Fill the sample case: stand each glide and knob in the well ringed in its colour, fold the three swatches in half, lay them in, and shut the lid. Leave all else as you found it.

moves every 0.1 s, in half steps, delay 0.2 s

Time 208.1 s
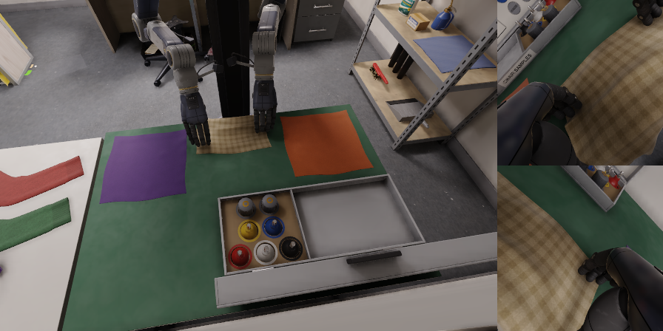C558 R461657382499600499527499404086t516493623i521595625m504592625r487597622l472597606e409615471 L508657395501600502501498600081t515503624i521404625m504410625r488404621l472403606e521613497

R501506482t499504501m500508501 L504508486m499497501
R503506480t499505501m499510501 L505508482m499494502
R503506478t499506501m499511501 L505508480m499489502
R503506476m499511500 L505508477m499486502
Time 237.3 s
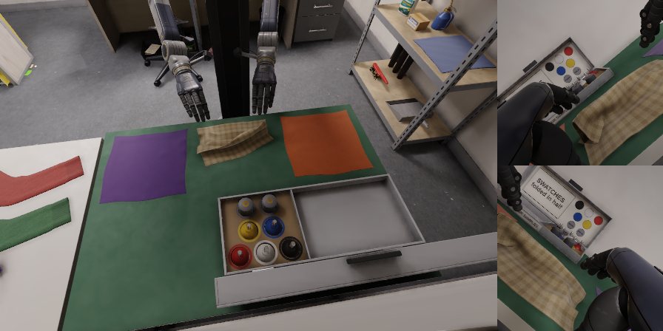C558 R461646392523582448533443425096t515488623i521606624m504606625r488607622l472603603e412592504 L507646399494582443509557581096t515512623i521394624m504393625r487394622l472397603e521593521

hold
hold
hold
hold
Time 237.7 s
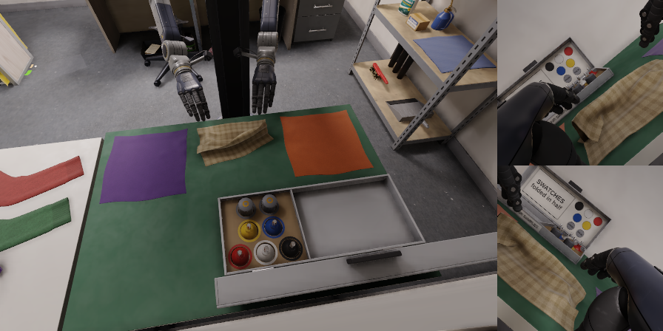C558 R461647393523582447533443425096t515488623i521606624m504606625r488607622l472603603e413592505 L506646400494582443509557581096t515512623i521394624m504393625r487394622l472397603e521592521

R502500498 L502500498
L501502496
R500502498 L500502498
hold
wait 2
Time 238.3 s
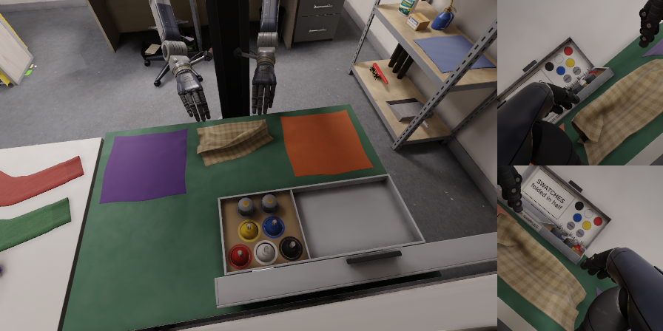C558 R461647392523582447533443425096t515488623i521606624m504606625r488607622l472603603e413592505 L507647399494582443509557581096t515512623i521394624m504393625r487394622l472397603e521593521

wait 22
R497508508 L501508508
R494516515 L502518516
R489526521 L501526522
R487530520500498500500 L501530524500498502500
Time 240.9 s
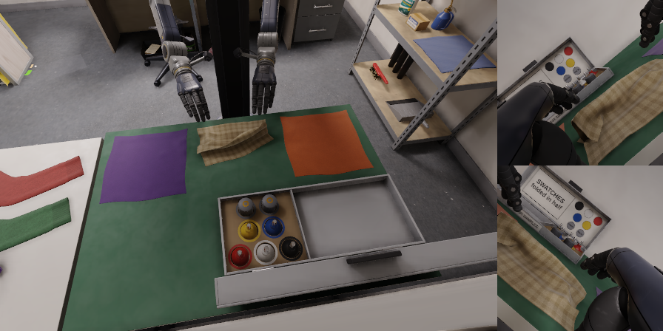C558 R460648393523582447533443425096t515488623i521606624m504606625r488607622l472603603e414591506 L507648400494582443509557581096t515512623i521394624m504393625r487394622l472397603e521592522

R487532518 L501532520
R490530513 L500532516
R493528509 L501530510
R495528505500498500500 L503528507500498500500
